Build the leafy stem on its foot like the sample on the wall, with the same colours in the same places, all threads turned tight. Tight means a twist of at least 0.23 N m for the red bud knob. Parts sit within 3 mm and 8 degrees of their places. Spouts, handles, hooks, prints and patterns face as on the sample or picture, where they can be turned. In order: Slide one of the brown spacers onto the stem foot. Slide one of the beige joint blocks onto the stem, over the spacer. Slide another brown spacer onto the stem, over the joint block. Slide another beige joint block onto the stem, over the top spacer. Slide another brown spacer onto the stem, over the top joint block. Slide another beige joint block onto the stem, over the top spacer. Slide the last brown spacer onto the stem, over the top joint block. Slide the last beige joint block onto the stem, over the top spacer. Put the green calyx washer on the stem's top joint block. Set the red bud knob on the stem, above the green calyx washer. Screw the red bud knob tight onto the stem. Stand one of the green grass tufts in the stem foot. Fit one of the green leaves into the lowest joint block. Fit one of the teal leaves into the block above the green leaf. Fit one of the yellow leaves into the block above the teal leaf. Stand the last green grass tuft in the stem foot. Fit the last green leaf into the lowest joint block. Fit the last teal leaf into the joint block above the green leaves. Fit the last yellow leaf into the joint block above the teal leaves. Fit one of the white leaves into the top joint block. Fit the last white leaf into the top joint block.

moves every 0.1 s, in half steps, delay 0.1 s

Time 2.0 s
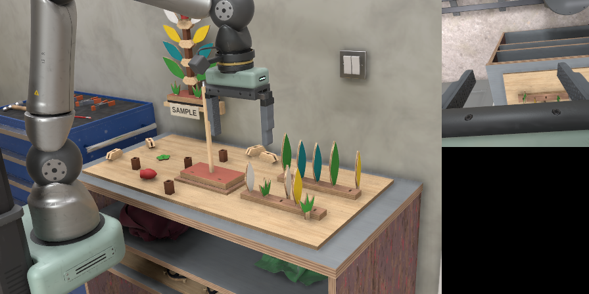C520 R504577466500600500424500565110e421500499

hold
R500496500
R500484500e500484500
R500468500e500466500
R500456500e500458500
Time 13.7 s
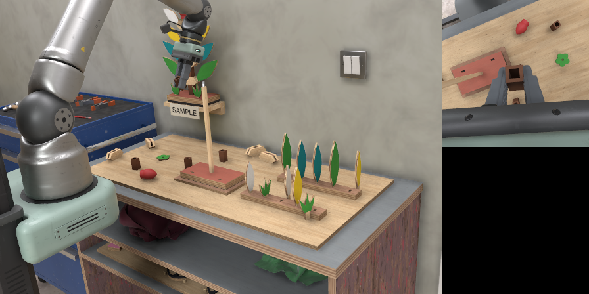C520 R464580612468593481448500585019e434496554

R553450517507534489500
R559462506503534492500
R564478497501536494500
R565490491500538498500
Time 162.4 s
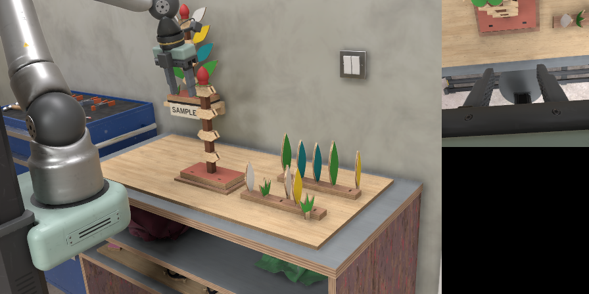C520 R470579562511599513576500435056e379495544

R538574450514500488500
R553574458514500488500
R558570466512502488500
R561564471512502488500e606488506
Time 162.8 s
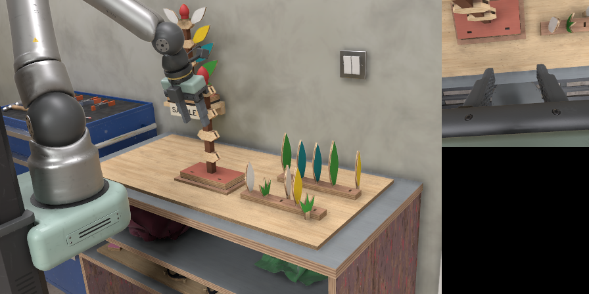C520 R479596552520595524576501435056e392487538

R565560475512500488500e594526554
R569564476511500488500e599546575
R571566476512500488500e614552565
R571566476514500488500e619562556
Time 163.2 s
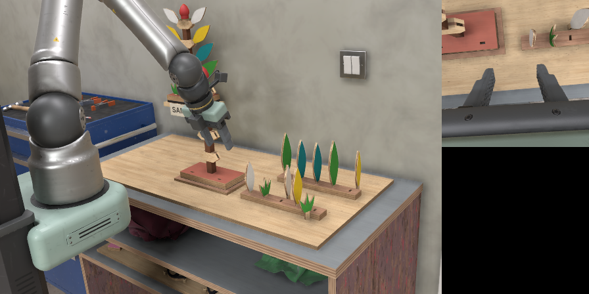C520 R494610546528591531575500434056e415490547

R571566476514500488500
R569564476512500488500
R562554479511500488500
R542540486509500491500
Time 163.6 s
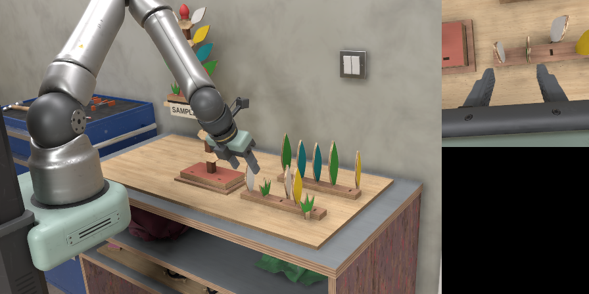C520 R507623541534585539575500434056e441506558

R525524492
R512510496504500497500
hold
R500500500500500500500
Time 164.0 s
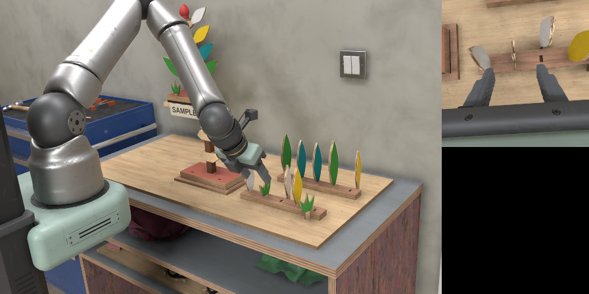C520 R514629539538582543575500434056e451515560

hold
R503504504500500500470
R508518511e504522514
R515534520e511536521
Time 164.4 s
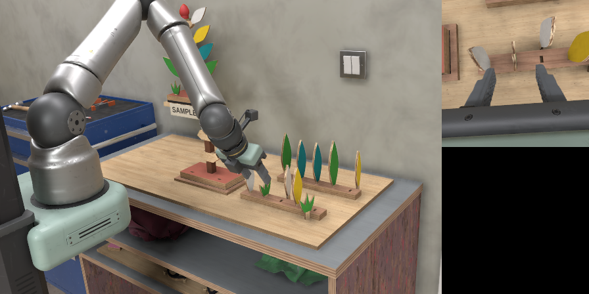C520 R514630539538582543575500434037e451515560

R520546526e515544522
R522548525e517544520
R517538520e512536516
R510524513
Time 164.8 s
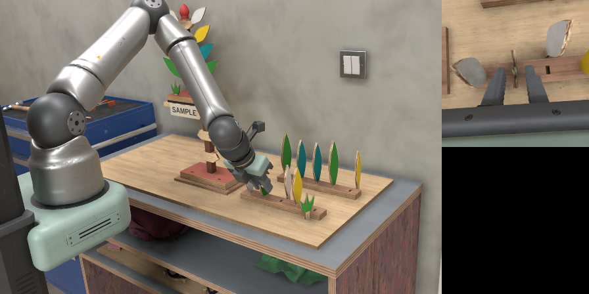C520 R519640545538582543575500434026e454524565

R505512507
hold
hold
hold
hold
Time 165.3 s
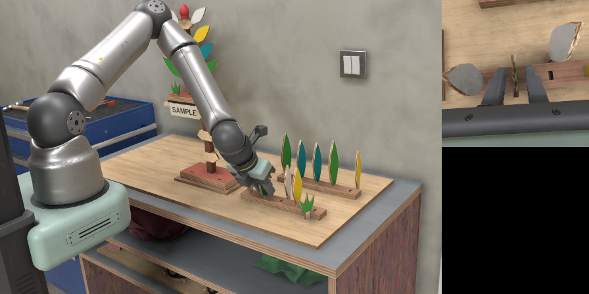C520 R520642546538582543575500434026e456528566

hold
R500498500
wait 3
R500500500498500500474
hold
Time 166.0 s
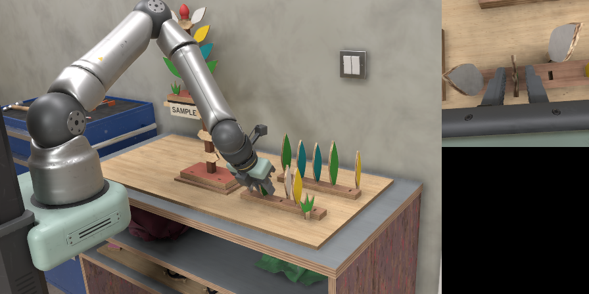C520 R520642546538582543575500434026e455527566

R498500500500500500500
hold
R500492500
R500476500
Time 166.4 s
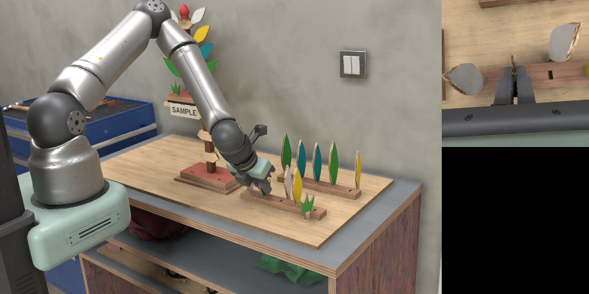C520 R520642546538582542575499434005e455527566

R498456498500498500500
R493440493500492500500
R486436484500484500500e486448470
R474450475500474502500e498462472
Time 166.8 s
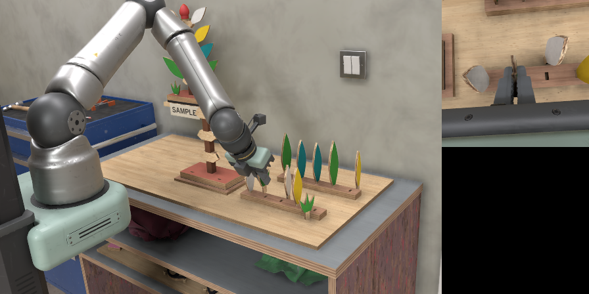C520 R519635546538582543576499435005e452519562

R468466472500466502500
R466474474502464500500
R463478481500464500500
R460482489500464500500
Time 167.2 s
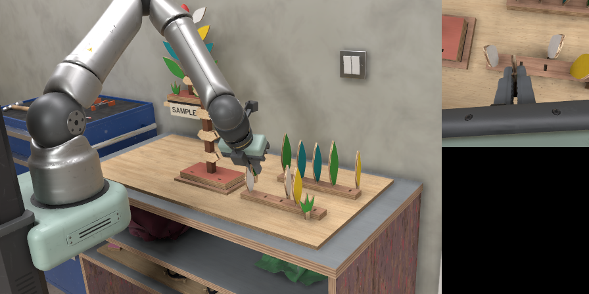C520 R513625540528582550588500452005e453512556

R457486496500464500500e499490492
R452488503500466502500e494492497
R449490511500466502500e488490498
R446492518500464500500e480488501
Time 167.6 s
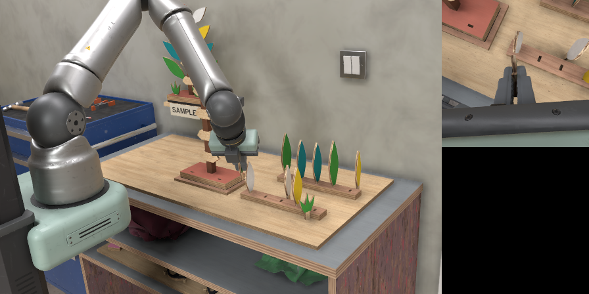C520 R503620539511582556598500481005e453509554

R443496526500464500500e475490506
R442498532500464500500e471490510
R445502538500464500500e469494512
R451504539500466502500e474498514
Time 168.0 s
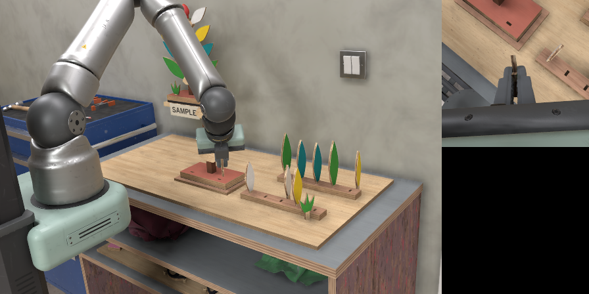C520 R490619544496582557600499508005e447507555

R459508538500466502500e480504515
R469510537500466500500e486510516
R477514538500464500500
R487516538500464500500
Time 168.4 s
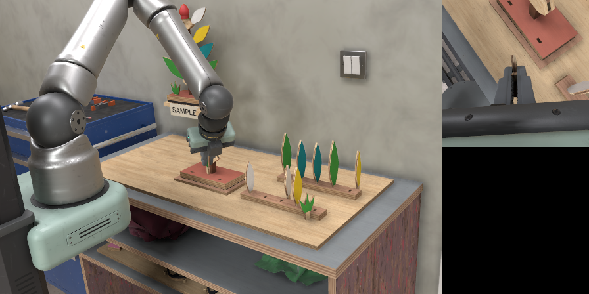C520 R481621552480582554594500534005e442507558

R493518537500466500500
R497520535500466500500
R503520534502466500500
R509522533502466500500e509536523
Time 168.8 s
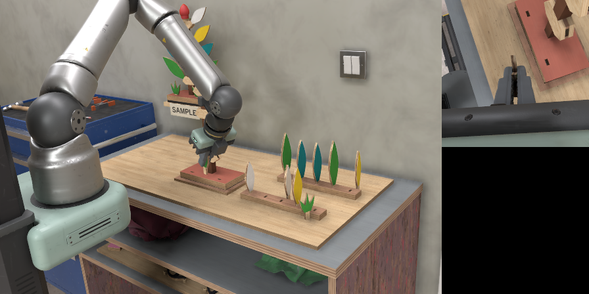C520 R479625560467582546581500558005e442512562

R510520529500470500500
R507516523500478500500
R508508513500488500500
R505504505
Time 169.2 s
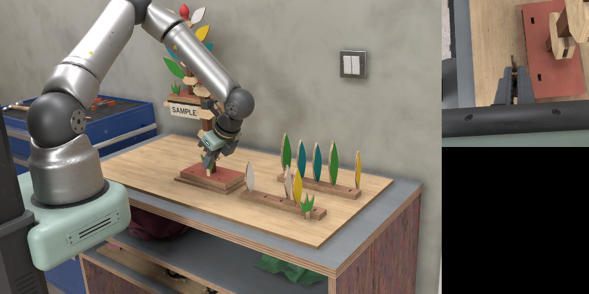C520 R481629567457582538566500575005e444518566

hold
hold
R512500512
R524504527
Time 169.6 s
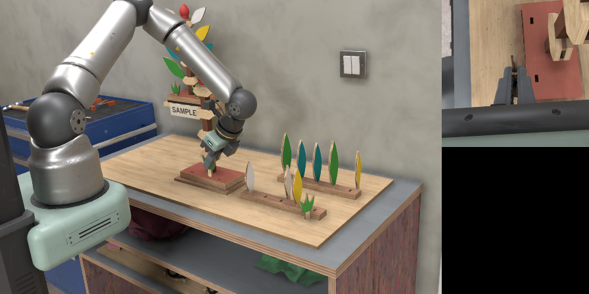C520 R481630568456582537565500576005e445519567

R526512531
R522520525
R512524514
R503522506e505520509
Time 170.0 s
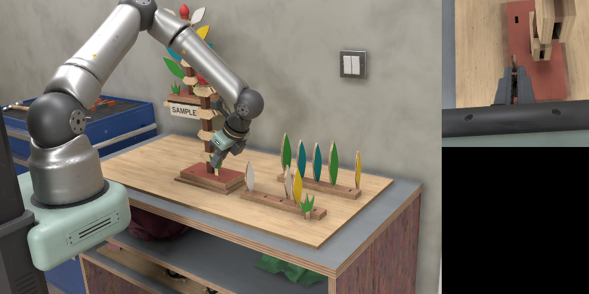C520 R486631573456582537565500576005e447523568

R500518500e503518508
R500516500
R500510500
hold
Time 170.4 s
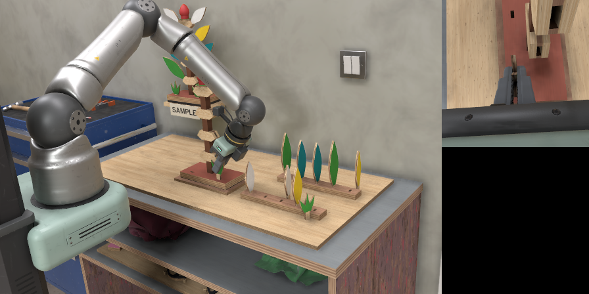C520 R487636574456582537565500576005e449527569

hold
R500510500
R500518500
R500522500
